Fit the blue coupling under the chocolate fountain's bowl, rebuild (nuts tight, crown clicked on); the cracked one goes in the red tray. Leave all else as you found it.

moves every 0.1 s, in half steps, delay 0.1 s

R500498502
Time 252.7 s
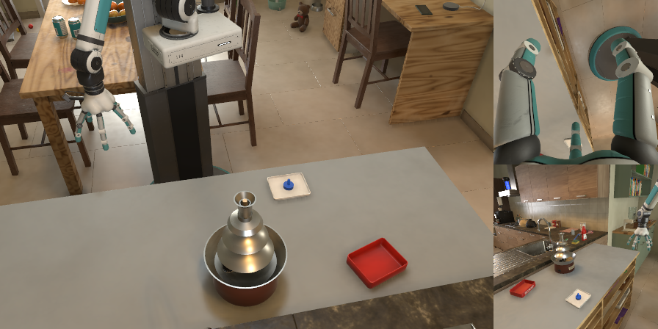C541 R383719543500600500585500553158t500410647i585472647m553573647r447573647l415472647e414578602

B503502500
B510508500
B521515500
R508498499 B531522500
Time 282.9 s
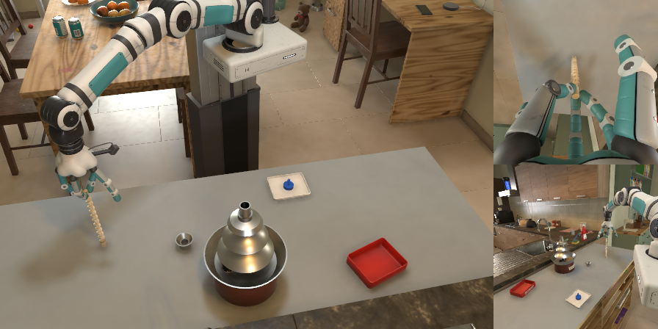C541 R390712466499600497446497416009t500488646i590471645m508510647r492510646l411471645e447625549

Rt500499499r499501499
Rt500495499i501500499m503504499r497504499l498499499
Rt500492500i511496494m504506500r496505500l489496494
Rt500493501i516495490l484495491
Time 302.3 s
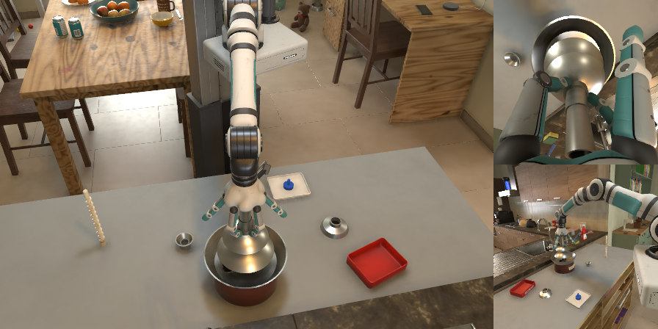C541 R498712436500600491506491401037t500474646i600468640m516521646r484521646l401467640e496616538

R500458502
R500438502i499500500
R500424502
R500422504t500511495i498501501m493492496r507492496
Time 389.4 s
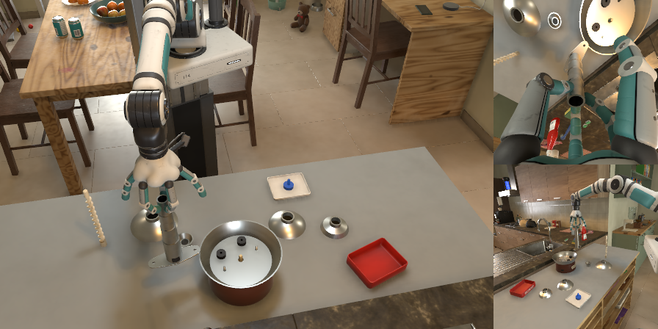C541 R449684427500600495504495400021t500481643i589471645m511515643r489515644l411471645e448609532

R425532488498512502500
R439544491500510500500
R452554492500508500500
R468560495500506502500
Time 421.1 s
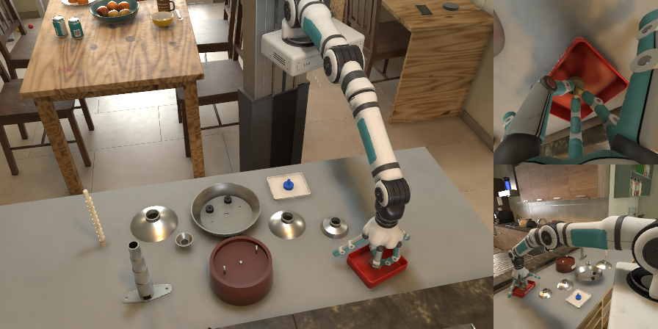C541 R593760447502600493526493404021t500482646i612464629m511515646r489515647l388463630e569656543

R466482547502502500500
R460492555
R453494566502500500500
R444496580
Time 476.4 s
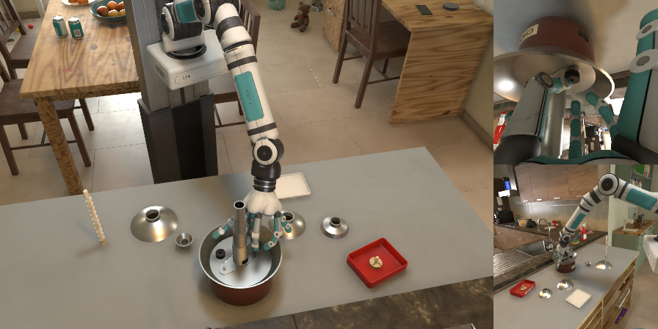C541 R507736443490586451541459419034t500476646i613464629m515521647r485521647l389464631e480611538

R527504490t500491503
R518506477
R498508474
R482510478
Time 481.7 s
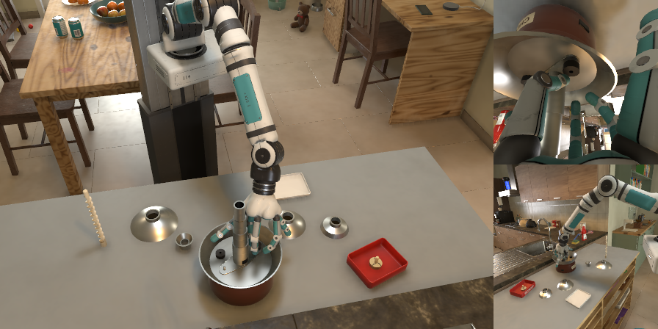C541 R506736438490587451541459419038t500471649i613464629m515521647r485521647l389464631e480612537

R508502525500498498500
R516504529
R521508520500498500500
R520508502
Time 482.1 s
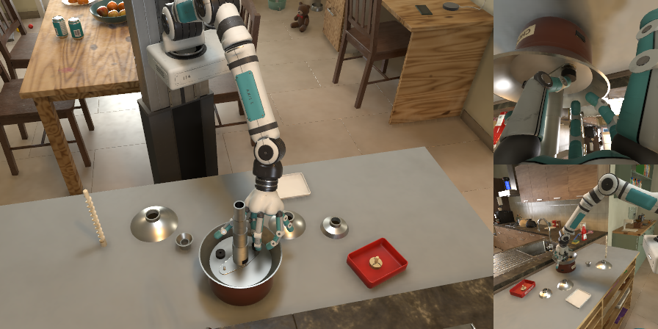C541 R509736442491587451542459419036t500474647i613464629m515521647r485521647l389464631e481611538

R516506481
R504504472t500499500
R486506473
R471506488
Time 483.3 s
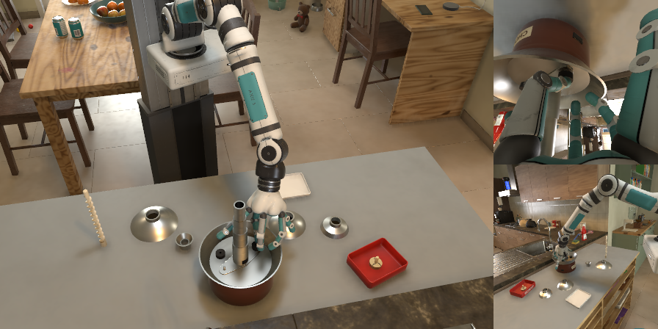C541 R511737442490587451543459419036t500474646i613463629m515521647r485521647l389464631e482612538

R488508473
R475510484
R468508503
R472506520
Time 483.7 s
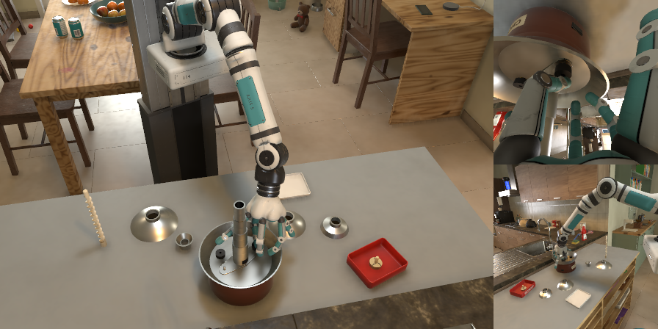C541 R509737438491587451543459419035t500475646i613464629m515521647r485521647l389464631e481615536

R488504531
R508502529t500492504
R523502518t500491504
R526502500
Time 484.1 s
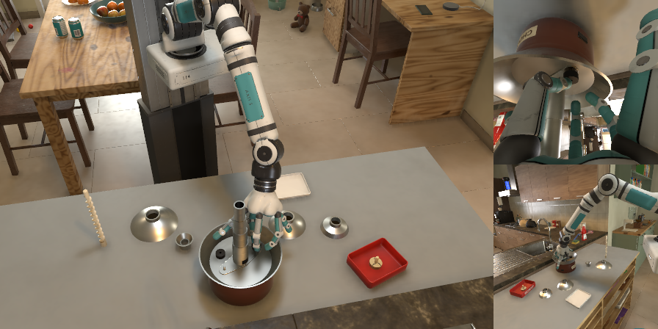C541 R508737443491587451542459419035t500475646i613464629m515521647r485521647l389464631e480611538

R522504482t500492503
R508506475
R490510475
R475512486t500496502
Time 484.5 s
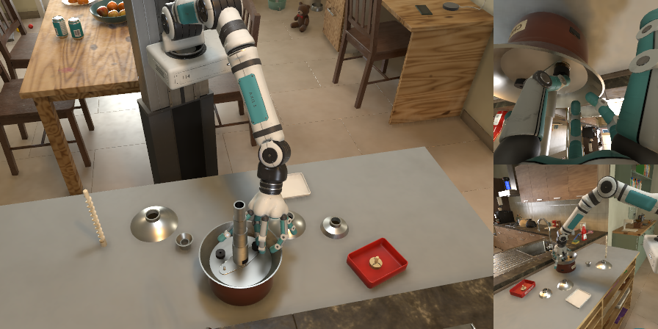C541 R511736439490587452543460419037t500472648i613464629m515521647r485521647l389464631e482614537

R468512501
R472508518t500494502
R486504531
R506502531t500490503
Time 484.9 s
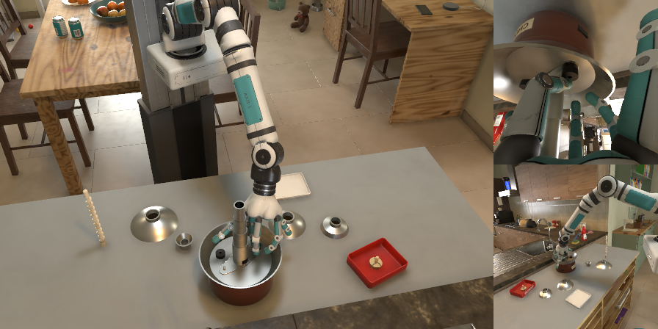C541 R507737440491587451542459419034t500477646i613464629m515521647r485521647l389464631e480613537

R523502518
R526504498t500491503
R522504482
R508506475
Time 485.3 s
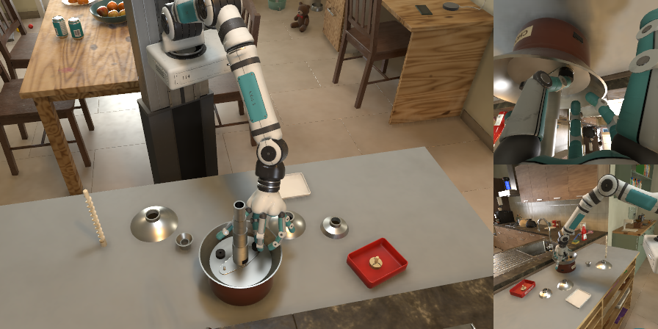C541 R510737441490587451543459419036t500473647i613463629m515521647r485521647l389464631e482612538

R490510475
R475506482t500496502
R470496496t500496502
R472492504
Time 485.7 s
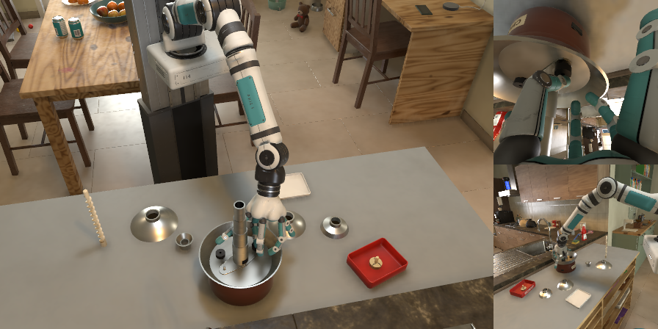C541 R509737438490587452543460419037t500472647i613464629m515521647r485521647l389464631e481614536

R484492505
Rt500499501
R498496500498500500500t500501500
Rt500505498
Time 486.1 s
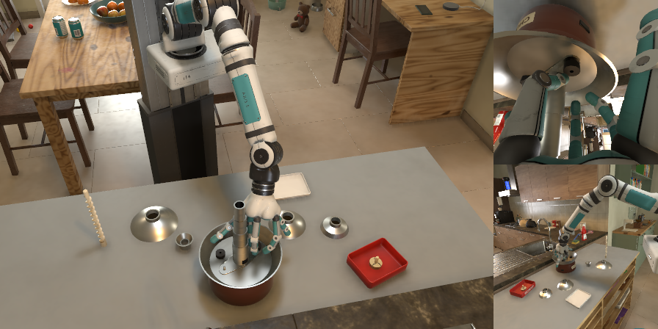C541 R506736438491587451542459419039t500469649i613464629m515521647r485521647l389464631e479612536

R498498502
hold
R498498506504498500500t500503499m499500500r501499500
R497496510514492503500
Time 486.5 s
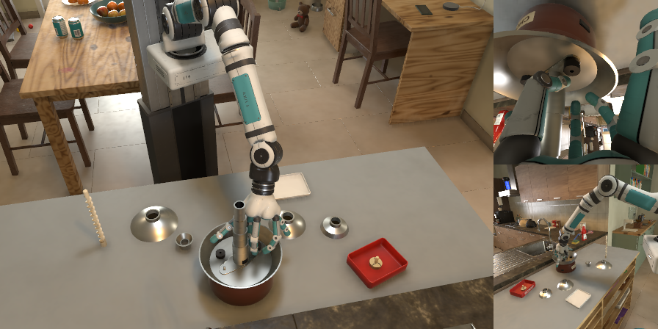C541 R506736438491587451542459419036t500473647i613464629m515521647r485521647l389464631e479612537

R497498516522488506500
R498502522530484506500
R498508524530482506500
R498514520528484506500
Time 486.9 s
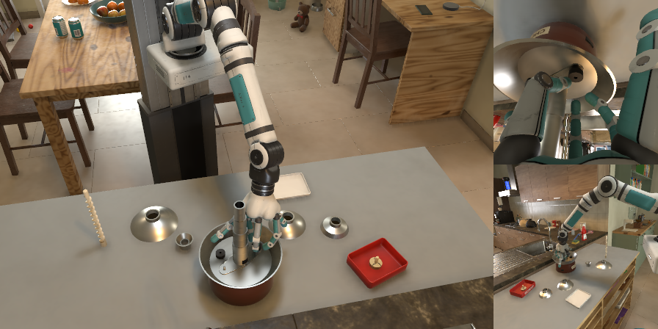C541 R506736442491594466552475418034t500475646i613464629m514521647r486520647l389464631e478613536

R497522516520488504500
R497530508510494501500
R498526504500488496500t500501500m500499500r501499500
R496512504495470488500t500506498i498501502m497495498r503495498l500500499
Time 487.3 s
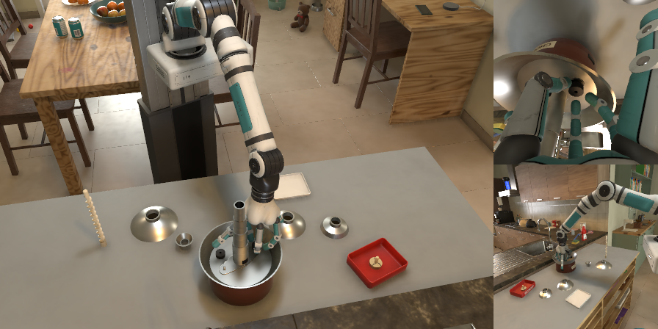C541 R506742445492597477559486420034t500475646i613464629m514521647r486520647l389464631e478617533

R494500504493464483500t500503500i500499500m499497500r502498500l498500498
R494496502t500504500i500499500m498496500r502496500
Rt500503501i501500499m498498501r499501501
R500498500500504502500t500504500m497497500
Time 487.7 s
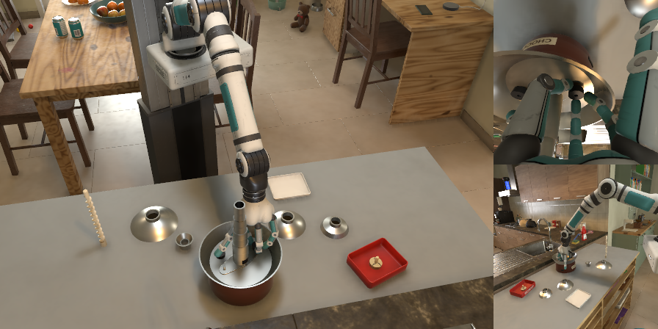C541 R506743445504596473571478433027t500479646i613463629m513518646r487518647l391465632e475615533

R500500500502512506500t500499500m497496500
R502500500505530512500t500505497i498500501m497496497r504495497l498499498
R504500500504546520500t500511494i495501504m494492495r507490495l501500501
R502500498504550524500i494502505m494493494r507490495l504501504
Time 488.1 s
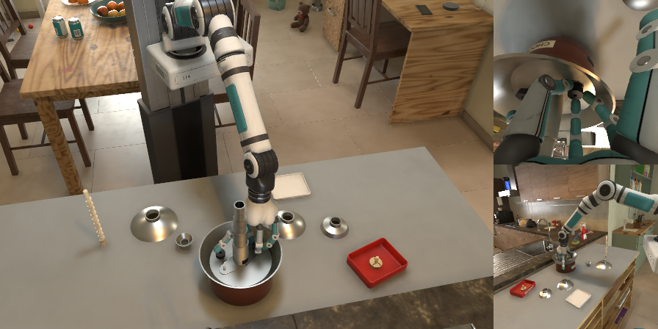C541 R506743445496597475564483425025t500480646i612464629m512515647r487518646l390465632e477617533

R502498498504550524500i494502505m494494496r505492496l506502505
R502498500500548524500t500512494i494502505m493494496r505491496l507502505
R502500500496546526500t500510495i494502505m494496497r503493497l506502504
R502500500494544526500i494502504l505501503
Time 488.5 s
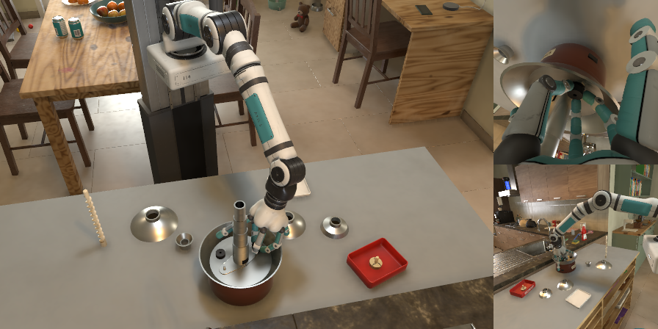C541 R507743445468594484530494405022t500481646i605466635m512514645r489516646l397467638e485629532

R502500500492542523500t500508496i495502503m495497498r502494497l504501503
R500500502495528516500t500504498i500500499m498499499r501497498l500500501
R498500502500508506500t500500499i504499497m501500500r501501500l498499499
Rt500499500
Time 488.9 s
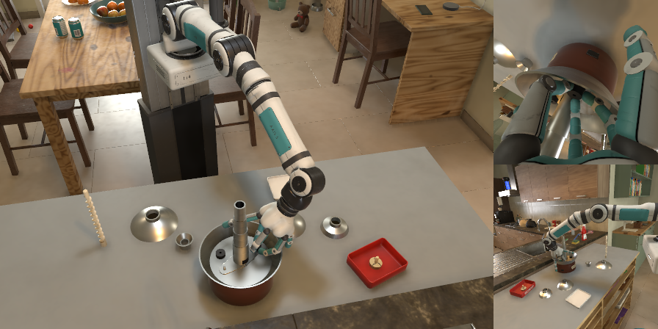C541 R507743445452587491506493400023t500481646i600467638m511515645r488516646l400467640e490645531

R496498504500496496500t500499500m501500500r501501500l497499498
R494498504503482488500t500499500m501500500r500501500
R492498503506464480500t500498500m502501500r499502499
R492496503506454474500t500497500m503502500r499503499
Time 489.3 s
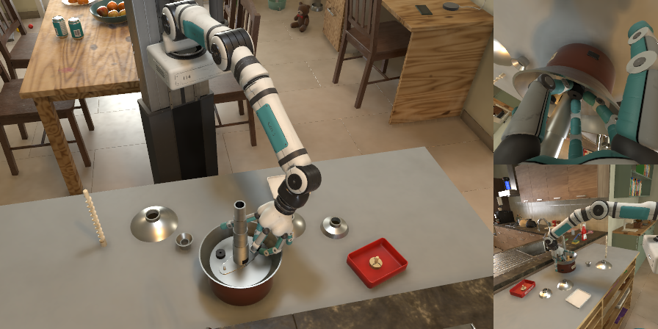C541 R507743445458590488516494401026t500479646i604466636m513516646r488517647l398466638e489640531

R494496504506452472500t500500499m502500500r500501500
R494496502502454474500t500500499
R494496502498452476500t500500501i504499498m499500500r500499500l496499497
R492496503494452477500t500499501i506498495m499501501r499500500
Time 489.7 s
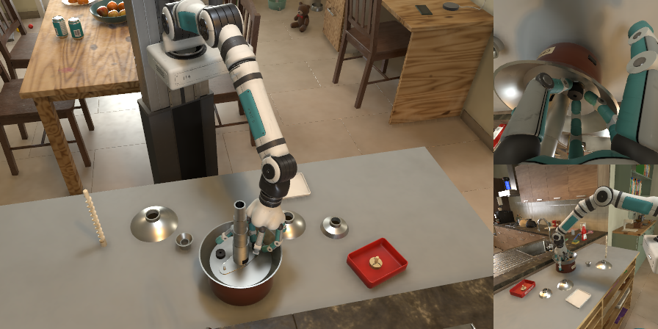C541 R507743445482596479548490413029t500478646i604466636m515516646r487519646l397466638e482624532

R492498503494452477500i506498495m499502501l496499497
R494498502495460482500t500502500i505498495m498500501r501498501l492498493
Rt500505500m497497500r502496500
Rt500505500m497496500
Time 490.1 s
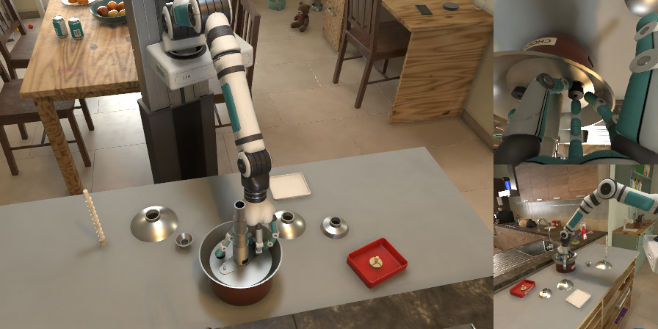C541 R506743445503596473570479432029t500478647i611464630m513518647r487518647l391465633e475615533

R500498502500504500500t500505500m497496500r503495500l497499497
R500498502502512504500t500505497m498498498r503497498
R502500502505530514500t500510494i499500502m495494495r506493495l501500501
R504500500506546523500t500515491i496501504m492490492r508489492l504501504
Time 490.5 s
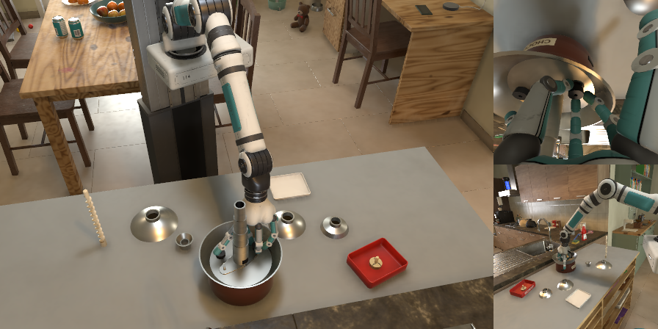C541 R506743445499597474566481428024t500481647i612464629m512516647r488517647l389464631e476615533

R504498498506550525500i494502505m491490493r508488492l507502506
R504498500502550524500i494502505m492491494l508502506
R502498500498548524500t500514492i494502505m492492495l507502505
R502498500494546524500i494502505
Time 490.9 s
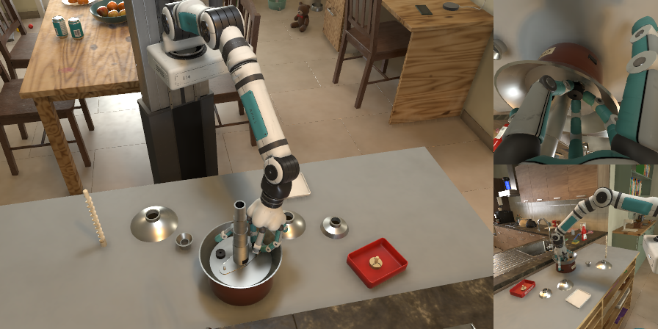C541 R507743445477596482542493409021t500481646i607465634m512514645r489516646l395466636e483625532

R502498500494544526500i494502504r507489494l506502504
R502500500494542526500t500512493i495502503m494493496r506491494
R500500502497526516500t500505498i501500500m497497499r502496498l501500501
Rt500500499i504499497m500500501r500500499l497499498
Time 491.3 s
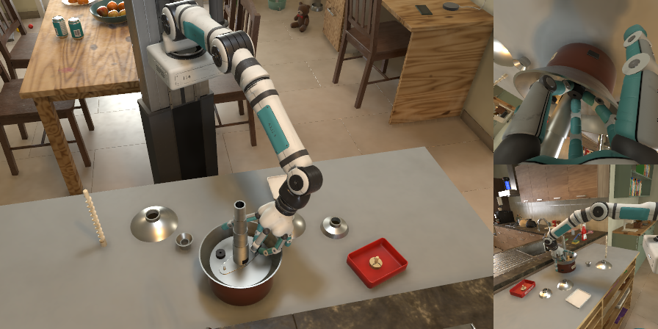C541 R507743445453588490508494401021t500481646i600468639m511514645r489516646l402468641e489642531

Rt500499500m501501501r500501500
R496500502500496498500i502499498m501501500
R496498502503482488500t500499500i499500500r500501500
R494496504506464478500t500498500i499500500m501502499r499502500
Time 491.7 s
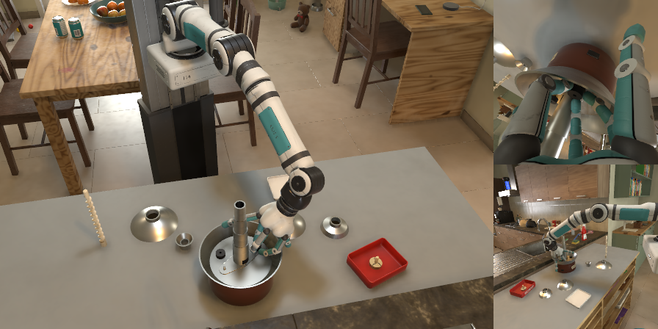C541 R507743445454588490510494401025t500480647i601467639m512516646r488517647l399467639e490644531

R492496503506454474500t500496499m502503499r498503499
R492496503506454474500t500497500i506498495m502502500
R494496502503468482500m501501500r499501500l499500499
R496496502501486492500i510497492m500501501l494498495
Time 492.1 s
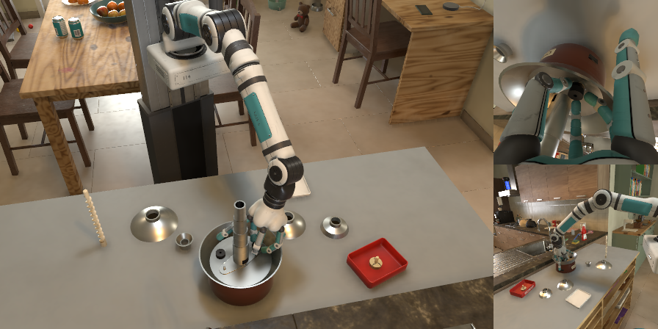C541 R506743445475595482539493408031t500476646i598468641m514518645r486520646l399467639e484628532

Rm500501501r499500501l491497493
Rl491497493
R498498502500500498500t500501500i512496490m500501501l493498494
R496498502499484490500t500504500m498498501r502497500
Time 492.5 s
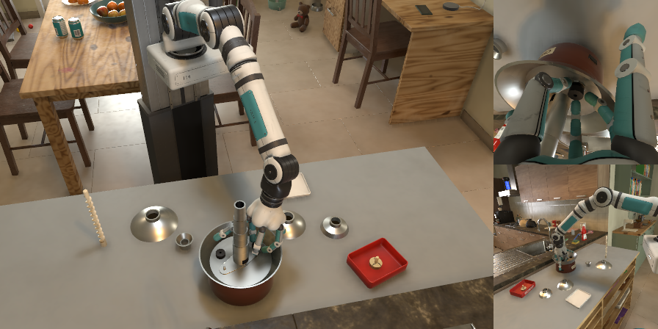C541 R506743445477596482542493410033t500476647i602467638m514519646r485520647l390464632e483625532

R494498502498460480500t500505500m497497500r503496500
R494496502497464482500t500505500m497496500r503496500
Rt500505500m497495500r503496500
Rt500501499m498497499
